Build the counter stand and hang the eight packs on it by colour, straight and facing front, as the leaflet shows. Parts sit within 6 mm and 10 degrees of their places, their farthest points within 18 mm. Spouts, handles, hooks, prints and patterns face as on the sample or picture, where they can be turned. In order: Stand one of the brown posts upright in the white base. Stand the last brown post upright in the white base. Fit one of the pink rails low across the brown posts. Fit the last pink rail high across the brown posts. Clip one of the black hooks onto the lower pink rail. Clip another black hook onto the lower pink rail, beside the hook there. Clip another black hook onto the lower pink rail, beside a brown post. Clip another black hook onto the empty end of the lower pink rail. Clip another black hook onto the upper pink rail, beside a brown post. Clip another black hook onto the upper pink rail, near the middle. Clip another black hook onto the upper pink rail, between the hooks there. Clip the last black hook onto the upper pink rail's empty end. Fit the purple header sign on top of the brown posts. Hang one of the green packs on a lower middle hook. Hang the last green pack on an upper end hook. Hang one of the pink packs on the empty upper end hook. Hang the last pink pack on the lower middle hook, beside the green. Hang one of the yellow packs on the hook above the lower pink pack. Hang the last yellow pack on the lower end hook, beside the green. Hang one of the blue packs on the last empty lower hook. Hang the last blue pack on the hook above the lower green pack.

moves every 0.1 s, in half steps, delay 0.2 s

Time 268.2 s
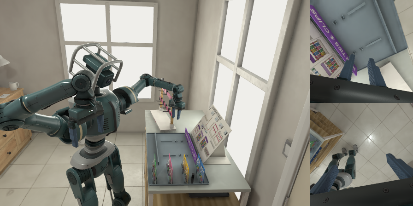C522 R442612424500600500448500415110e375592423 L543682599499600502427498568030e490627651

L525540404500534500500
L525540404498536499500
L525540404498536499500
L524540406500536500500e564550427
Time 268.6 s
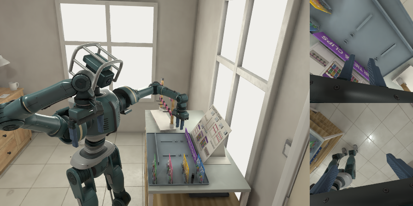C522 R442612424500600500448500415110e375592423 L548690579499600502447498585030e507640640

L524542406500536500500e558542426
L525540404498536499500
L525540404498536499500
L525540404500536500500
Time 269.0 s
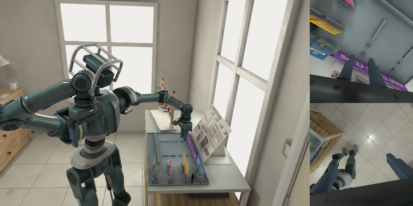C522 R442613424500600500448500415110e376592423 L554699558499600502472498596030e520650624

L522542404500534500500
L522538409499534497500
L523536414499532497500
L522534419498530499500
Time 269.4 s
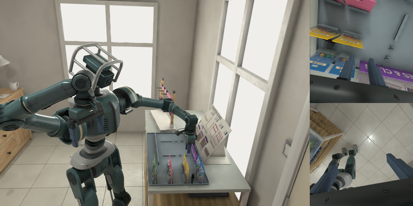C522 R442612424500600500448500415110e376592423 L559708538500600502497498600030e527658605

L519532424500528500500
L517528434500524500500
L513522447498520499500
L509516465498514499500
